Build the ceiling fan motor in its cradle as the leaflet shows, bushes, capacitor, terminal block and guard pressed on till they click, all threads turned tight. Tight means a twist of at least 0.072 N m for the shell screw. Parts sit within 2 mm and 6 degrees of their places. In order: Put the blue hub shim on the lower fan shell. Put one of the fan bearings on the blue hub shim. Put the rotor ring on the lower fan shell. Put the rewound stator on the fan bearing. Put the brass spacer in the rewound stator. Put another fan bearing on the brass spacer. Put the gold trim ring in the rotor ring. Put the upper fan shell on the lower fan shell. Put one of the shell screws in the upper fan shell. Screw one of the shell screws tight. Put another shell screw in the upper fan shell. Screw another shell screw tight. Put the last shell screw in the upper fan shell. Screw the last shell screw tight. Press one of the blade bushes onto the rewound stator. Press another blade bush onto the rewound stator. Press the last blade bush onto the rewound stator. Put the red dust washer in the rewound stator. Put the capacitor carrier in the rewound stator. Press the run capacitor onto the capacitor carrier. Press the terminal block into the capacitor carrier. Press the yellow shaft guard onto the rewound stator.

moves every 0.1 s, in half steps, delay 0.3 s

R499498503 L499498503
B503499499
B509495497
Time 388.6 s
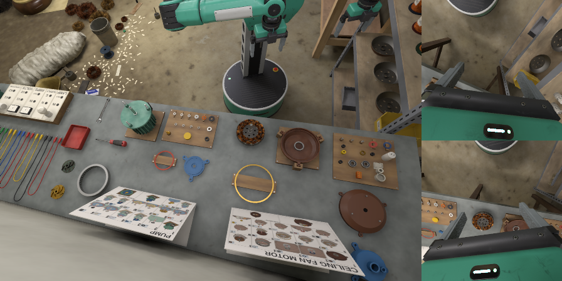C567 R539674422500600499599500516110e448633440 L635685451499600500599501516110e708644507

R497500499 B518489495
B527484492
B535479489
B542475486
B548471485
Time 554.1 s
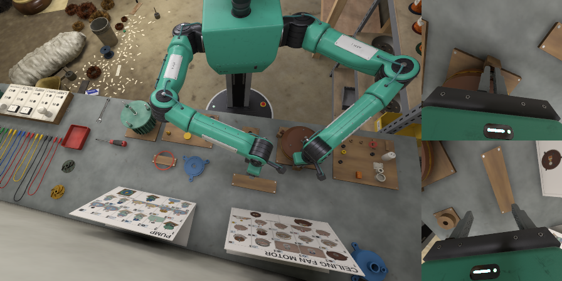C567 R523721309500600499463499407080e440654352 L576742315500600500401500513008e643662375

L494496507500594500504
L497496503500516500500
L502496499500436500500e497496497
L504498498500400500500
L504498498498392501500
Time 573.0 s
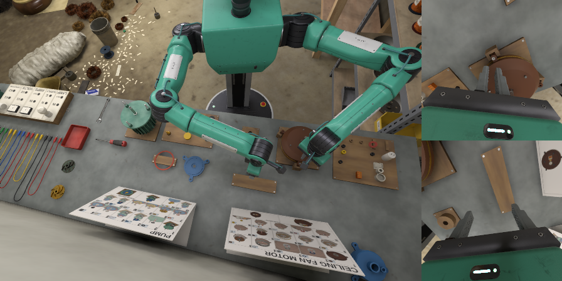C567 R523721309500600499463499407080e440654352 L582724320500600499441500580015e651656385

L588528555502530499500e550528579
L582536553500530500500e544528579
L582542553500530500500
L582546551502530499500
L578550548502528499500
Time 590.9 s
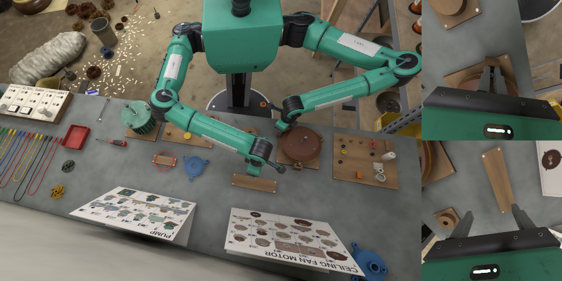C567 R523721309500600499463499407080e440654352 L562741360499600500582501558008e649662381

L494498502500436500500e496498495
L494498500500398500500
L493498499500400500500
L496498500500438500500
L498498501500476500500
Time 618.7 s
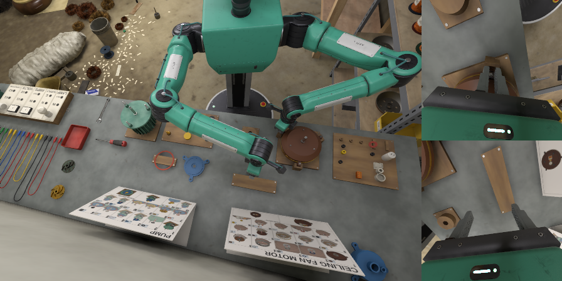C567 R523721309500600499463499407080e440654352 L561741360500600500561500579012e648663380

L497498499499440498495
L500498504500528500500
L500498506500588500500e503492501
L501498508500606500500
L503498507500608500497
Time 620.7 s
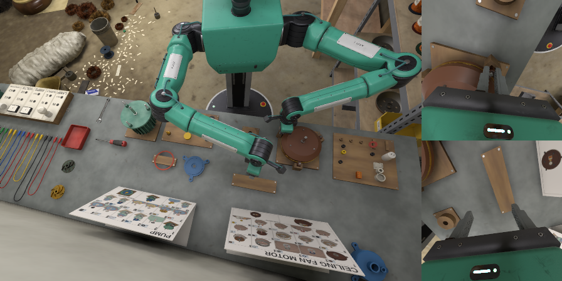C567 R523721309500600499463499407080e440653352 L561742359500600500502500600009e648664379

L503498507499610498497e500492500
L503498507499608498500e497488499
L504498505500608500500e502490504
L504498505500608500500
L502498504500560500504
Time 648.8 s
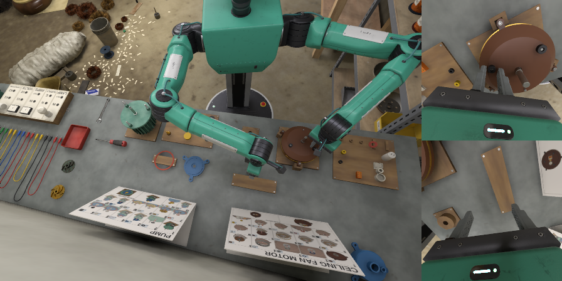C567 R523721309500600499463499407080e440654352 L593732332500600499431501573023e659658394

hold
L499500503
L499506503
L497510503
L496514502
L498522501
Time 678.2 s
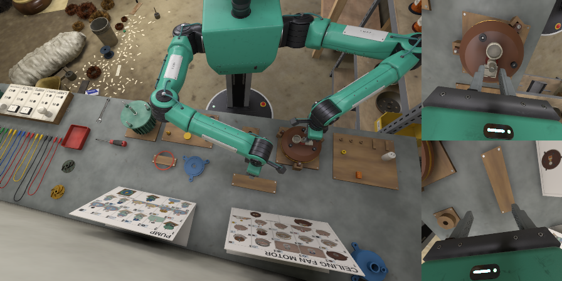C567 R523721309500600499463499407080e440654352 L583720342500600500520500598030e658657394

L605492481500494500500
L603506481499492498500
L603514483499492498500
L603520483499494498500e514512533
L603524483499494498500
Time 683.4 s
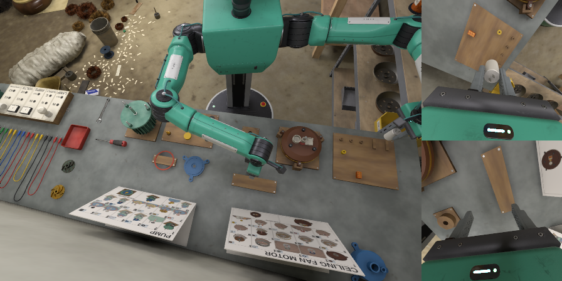C567 R523721309500600499463499407080e440654352 L644690331500600499487500599029e669657417

L400466520501494502500
L396476521500492500500
L394484522500492500500
L394498522501494502500e475476461
L394512522501494502500e472476459
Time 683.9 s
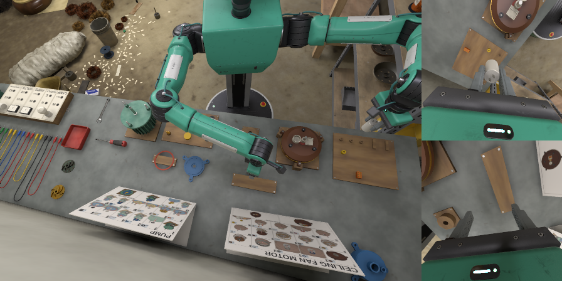C567 R523721309500600499463499407080e440654352 L618679336500600500480500598029e665650410

L398528520501494502500e472482458
L406544519501494502500e471492456
L420564516499494503500e475500461
L433578515498494501500
L447590513500494500500
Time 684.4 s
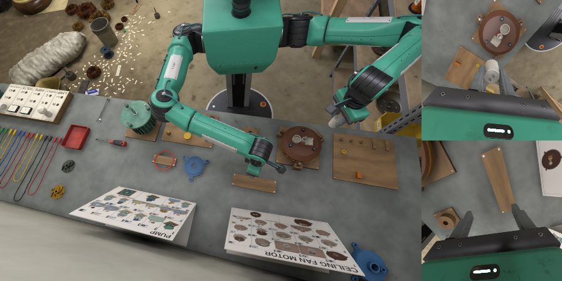C567 R523721309500600499463499407080e440654352 L590682341500600500474500597029e658644399

L463598509501494502500
L476602505
L487596505e494534481
L492568506e497520488
L495534504
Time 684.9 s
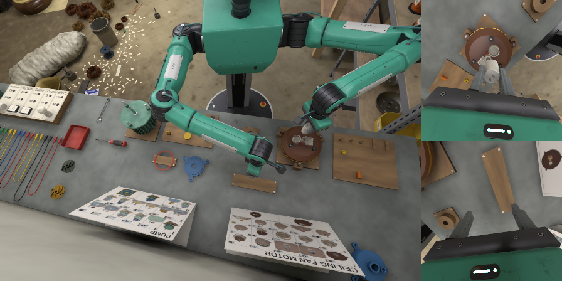C567 R523721309500600499463499407080e440654352 L576703343500600500469500595029e654648392

L498510501
L499502503
L499498503
hold
L498498501
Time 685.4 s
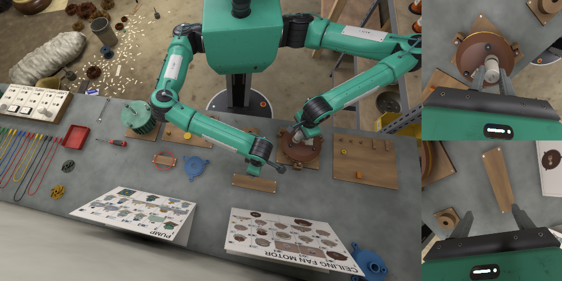C567 R523721309500600499463499407080e440654352 L574719343499600500469500595029e654654389

L499504503
L499510503
L501510502
L499506503
L499506503
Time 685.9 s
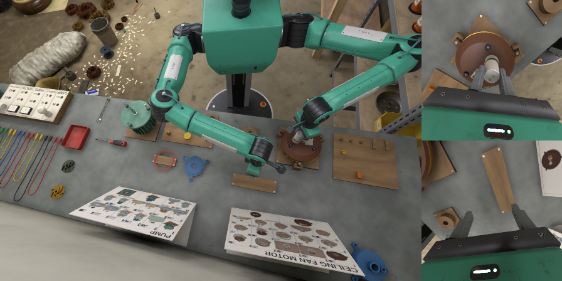C567 R523721309500600499463499407080e440654352 L574720343499600500469500595029e654654389

L497508503
L498508501
L498508501
L498508501
L497508503
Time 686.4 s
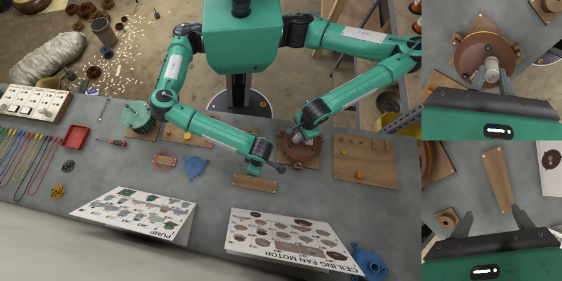C567 R523721309500600499463499407080e440654352 L574723343500600500469500595029e654655389

L499508503
L499510503
L499516503
L499522503500500500500
L501520502
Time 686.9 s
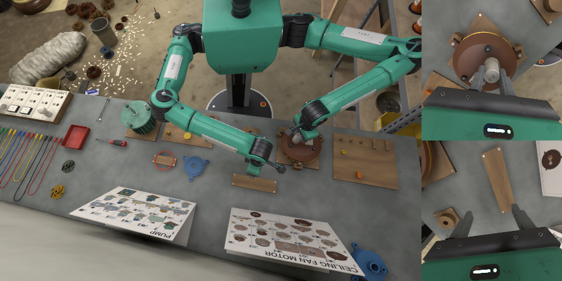C567 R523721309500600499463499407080e440654352 L574725343500600500469500595029e654656388

hold
hold
L501512502
L501506502
L501502502
L501500502500500500510
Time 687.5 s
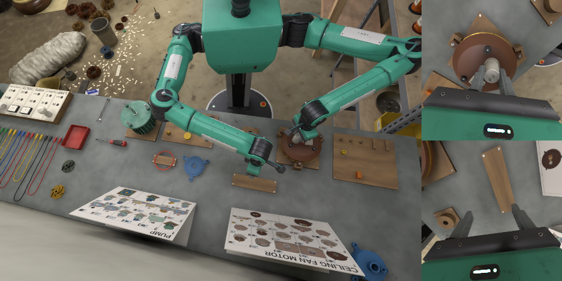C567 R523721309500600499463499407080e441654352 L574725343500600499468501595029e654656388

L499500503
L499500503
hold
L499494503
L499484503
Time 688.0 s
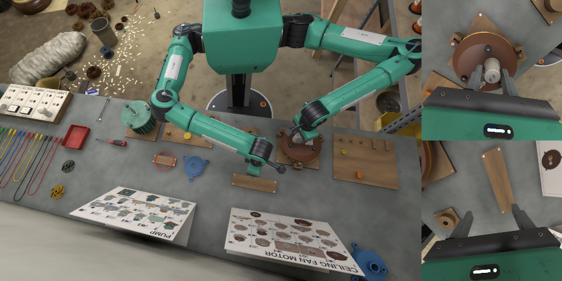C567 R523721309500600499463499407080e440654352 L574726343500600500468500595039e654657388

L499472503
L496458502e496480502
L500446500500502500500e498476505
L518430491500506500500e503478514
L538424478500512500500e511484521
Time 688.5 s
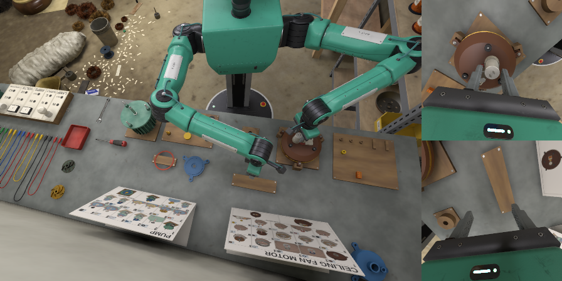C567 R523721309500600499463499407080e440654352 L574720343500600500468500595039e654654389

L563450463500516500500e517498525
L582488453500518500500e522514528
L590516450499518498500e521522524
L590530450499518498500e516524517
L586538452499518498500
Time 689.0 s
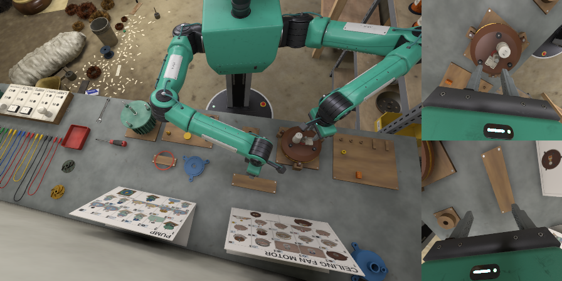C567 R523721309500600499463499407080e440654352 L588707336499600500480500598039e658652396

L582544453499518498500
L581548456499518498500
L581552456500518500500
L579556456498518501500
L578560457497520499500e495516487
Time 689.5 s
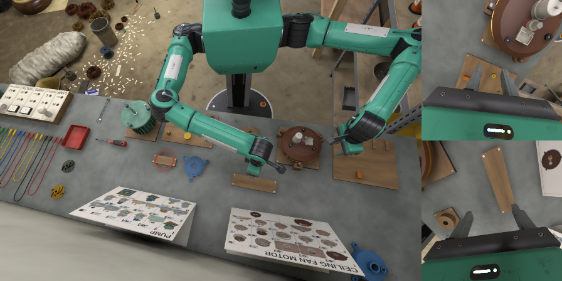C567 R523721309500600499463499407080e440654352 L612718322500600500497500600039e662659400

L576562458497520499500
L571562458499518498500
L565562463499514498500
L552556470497510499500
L537546478
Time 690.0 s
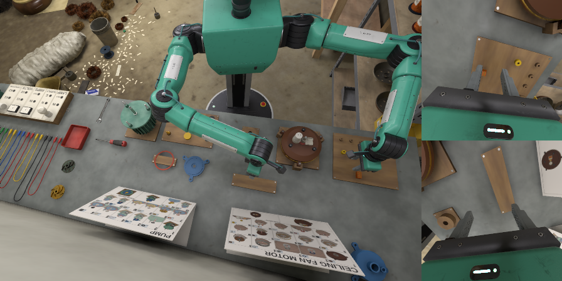C567 R523721309500600499463499407080e440654352 L632733312499600500513500599039e662663399

L521534487
L507518495
hold
hold
hold
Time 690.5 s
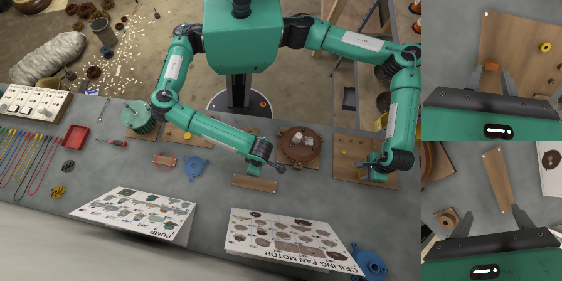C567 R523721309500600499463499407080e440654352 L643747305499600500519500598039e660669394

L497510503500502500500
L498522505502502499500
L497524503
L498520501
L499510503
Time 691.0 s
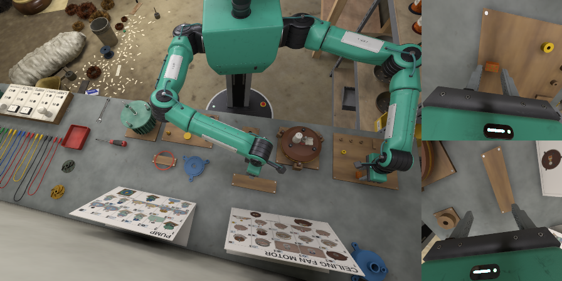C567 R523721309500600499463499407080e440654352 L643748305499600500520500598039e660670394

L499502503
L499498503
L499498503500500500462
hold
hold
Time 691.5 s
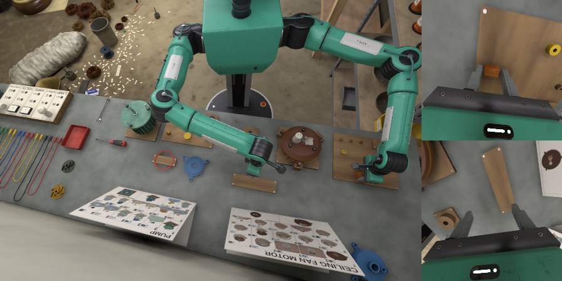C567 R523721309500600499463499407080e440654352 L643752305500600500520500598039e659671393

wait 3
L498478501
L495456504
L483432511e505472511
L470420521
L450424531
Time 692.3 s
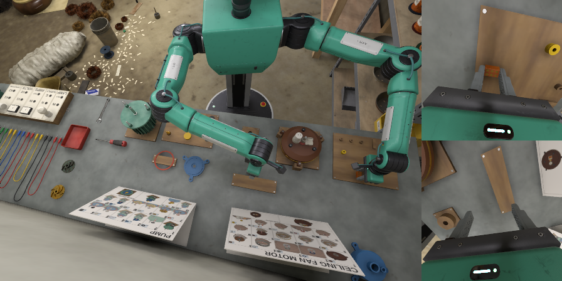C567 R523721309500600499463499407080e440654352 L643750305499600500520500598029e660670394

L437440541500500500500
L428450547
L426460550
L423466554
L419470555e498484501
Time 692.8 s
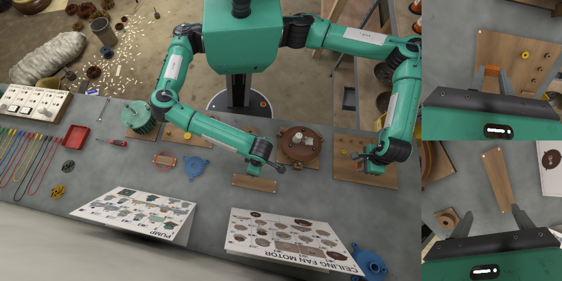C567 R523721309500600499463499407080e440654352 L633733312500600500520500598029e662664399

L418476553
L418480553
L417484556
L417488556
L419496555
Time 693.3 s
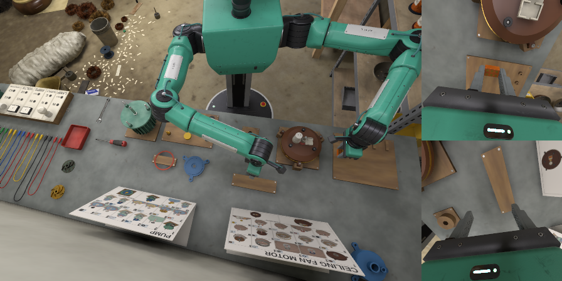C567 R523721309500600499463499407080e440654352 L610724326500600499520501598029e663661402

L424504551
L453512532e487498479
L481516512e496500491
L499512503e498502496
L501504502
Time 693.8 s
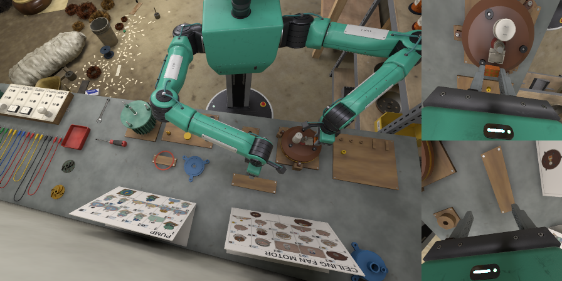C567 R523721309500600499463499407080e440654352 L589723340500600500520500598029e661659398

hold
hold
L498500501496500512500
L499504503493500525500
L500506504490498528500
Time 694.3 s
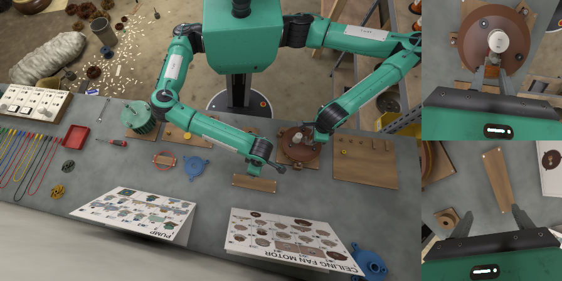C567 R523721309500600499463499407080e440654352 L589726340500600500520500598029e661660398

L499506503491498525500
L496504502493498516500
L498504501498500505500
L499502503
L502500504
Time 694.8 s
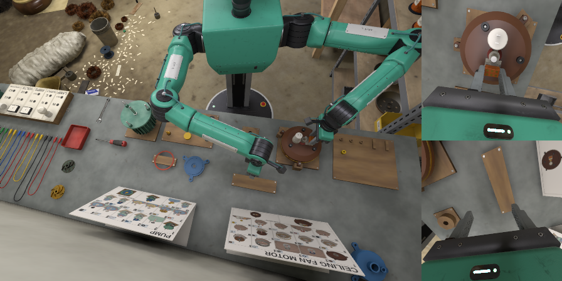C567 R523721309500600499463499407080e440654352 L589727341480598493518511598029e667665408

L502498506501500497500
L502498504502500495500
L498500501504500488500
L496500502506500482500
L496502502505500481500
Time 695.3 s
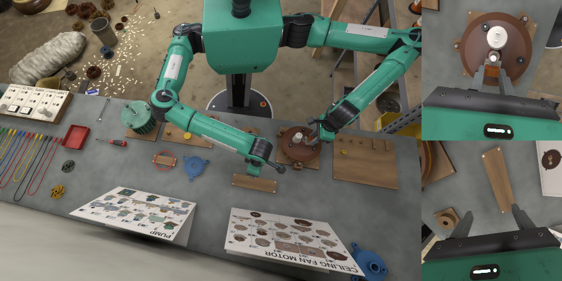C567 R523721309500600499463499407080e440654352 L590728341479598493518511598029e667665409

L498502501505500481500
L496502502506500482500
L496502502504500488500
L496506502501502493500e489490483
L498512501501504497500
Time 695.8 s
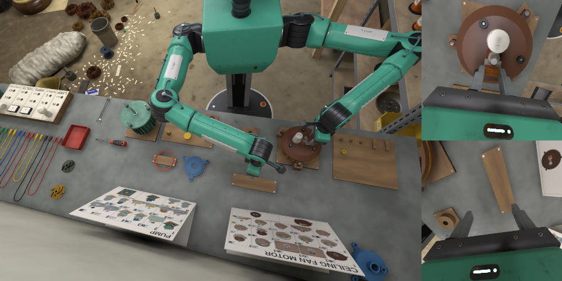C567 R523721309500600499463499407080e440654352 L589729341495600499519502598029e662662399

L498514501
L496520502
hold
hold
hold
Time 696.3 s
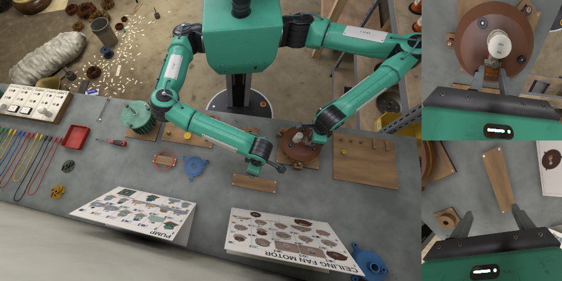C567 R523721309500600499463499407080e440654352 L589730340500600500521500598029e661661397

hold
L497512503
L497506503
L497502503
L497500503500500500510
L497500503498500501509
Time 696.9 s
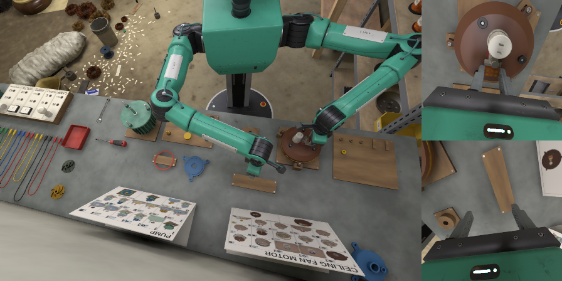C567 R523721309500600499463499407080e441655352 L589730340500600500521500598029e661661397

L496494502
L499478503500500500500
L503462501
L524444496
L551438492
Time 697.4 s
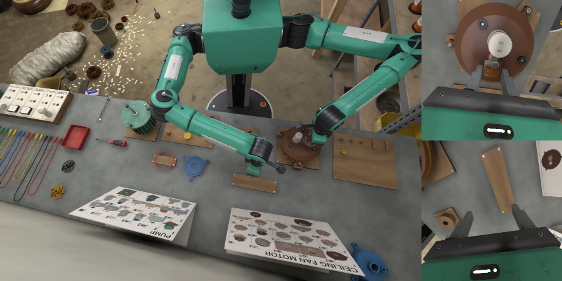C567 R523721309500600499463499407080e440654352 L589729340500600500521500598038e661661397

L578468489
L593508485500500500489e526514548
L597536484e522518543
L593550483
L585562486
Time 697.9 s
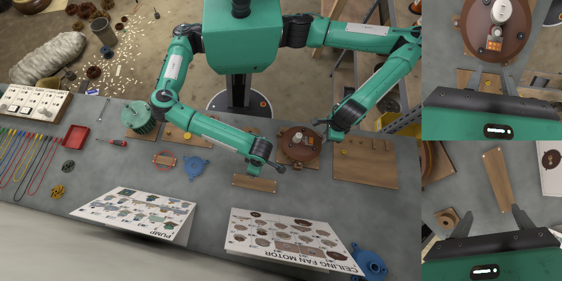C567 R523721309500600499463499407080e440654352 L605720338499600500521500598030e666661408

L580568489
L566570492
L552568494
L531558496
L513540499
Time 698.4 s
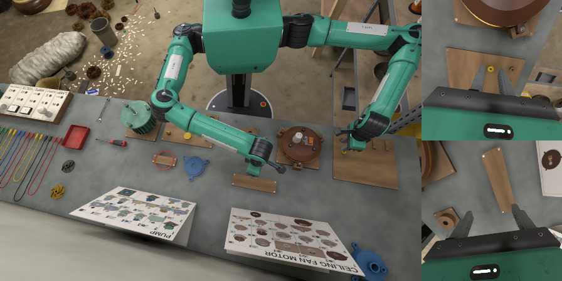C567 R523721309500600499463499407080e440654352 L628737334499600500521500598027e670668416

L503518501
L499504503
hold
hold
L500510500500498500500
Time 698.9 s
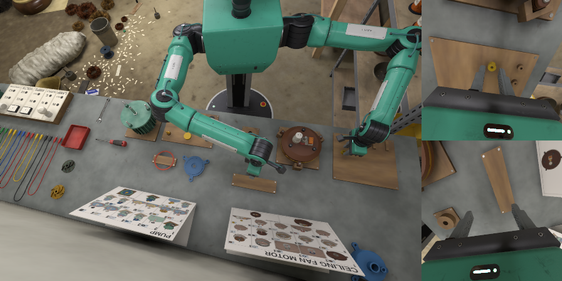C567 R523721309500600499463499407080e440654352 L633747333499600500521500598027e670670416

L501522502e495498489
L499526503499498498500
L498522501
L497516503
hold
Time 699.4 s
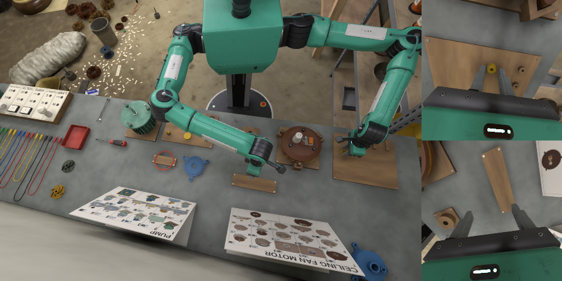C567 R523721309500600499463499407080e440654352 L633751333500600500520500598027e670670415

hold
L499498503500500500473
hold
hold
hold
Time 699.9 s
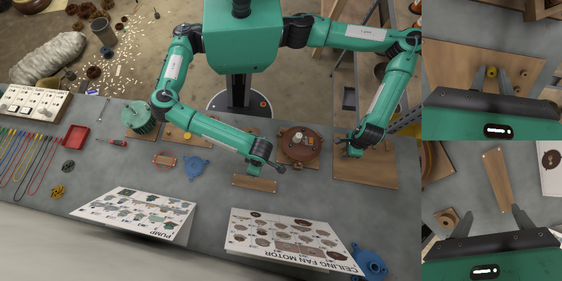C567 R523721309500600499463499407080e440654352 L633754333500600500520500598027e670670414

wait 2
L498478501
L496456502
L478434505
L460422508
L442424511
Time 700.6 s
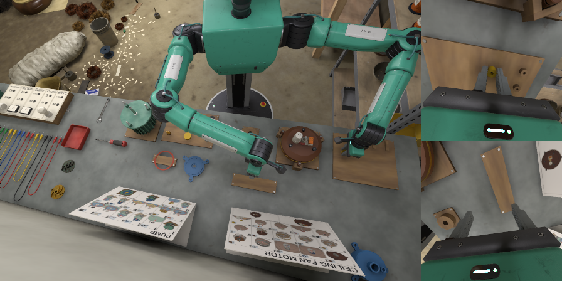C567 R523721309500600499463499407080e440654352 L633750333500600500520500598018e670670415

L428434515
L420442516e489478472
L417446515e483472464
L415450515
L414454518
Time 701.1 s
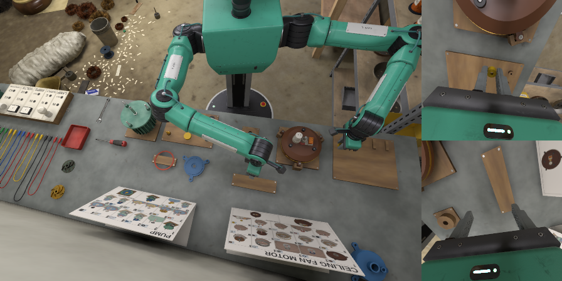C567 R523721309500600499463499407080e440654352 L619733336500600500520500598018e669667414

L413458519
L410460518
L410468518e464472445
L415478515500502500500e463474446
L446494511e474490463
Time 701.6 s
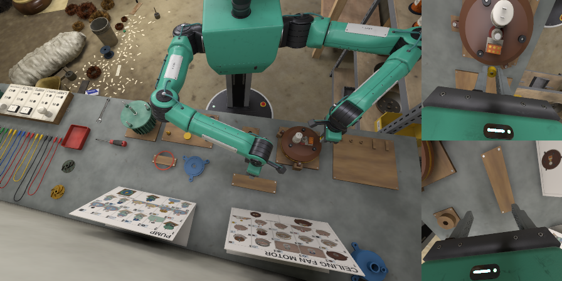C567 R523721309500600499463499407080e440654352 L593719340500600500520500598018e663659401

L481508506e493500488
L499510503
hold
hold
hold
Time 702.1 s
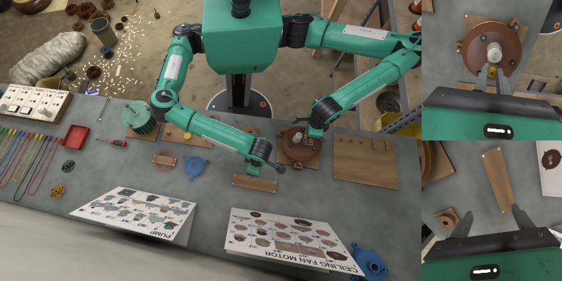C567 R523721309500600499463499407080e440654352 L582718342500600500521500598018e658656394

L498504501
L499512503499500503500
L499512503
L499506503
L497504503
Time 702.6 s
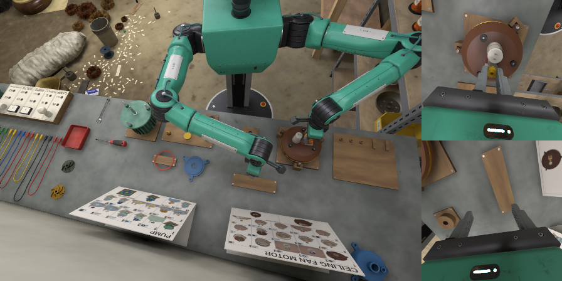C567 R523721309500600499463499407080e440654352 L582720342499600500521500598018e658657394

L496504502
L498504501
L499504503
L499508503
L498510501
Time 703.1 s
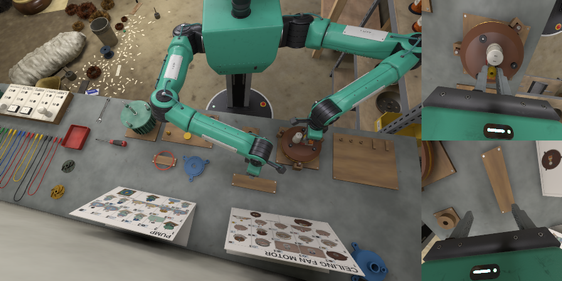C567 R523721309500600499463499407080e440654352 L582722342499600500521501598018e658657394

L498510501
L499510503
L499516503
L499522503
hold
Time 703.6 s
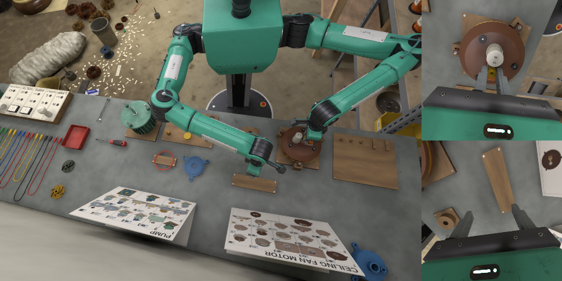C567 R523721309500600499463499407080e440654352 L582723342499600499520501598018e658658394

L499520503
hold
hold
hold
L499510503
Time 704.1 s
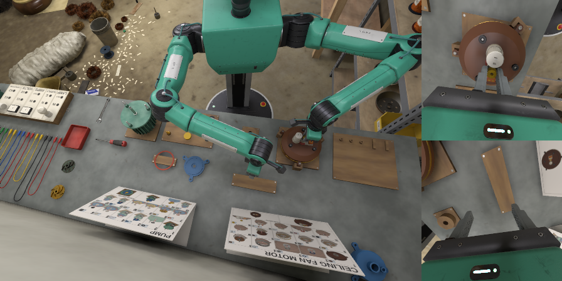C567 R523721309500600499463499407080e441654352 L582724342499600499520501598018e658659394

L498504501
L498498501
L499492503
hold
hold
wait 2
